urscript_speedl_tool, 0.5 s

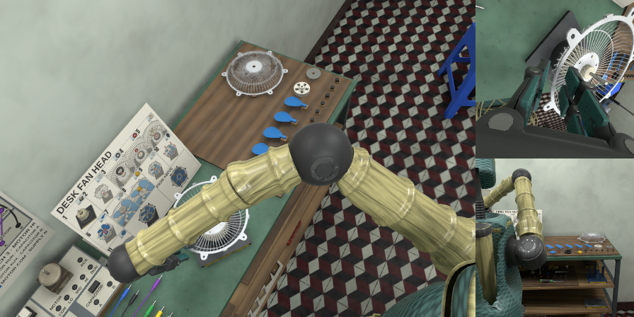R -265 1042 355, 29 86 42, 49 -51 71, 26. Base. Camera 1201, -9 85 52, 99 11 0

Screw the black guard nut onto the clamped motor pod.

speedl(in_tool([-0.007, 0.106, -0.023, 0.10, 0.21, -0.37]), a=5)
rq_move(112)
set_base([0.000, 0.000, 0.000])
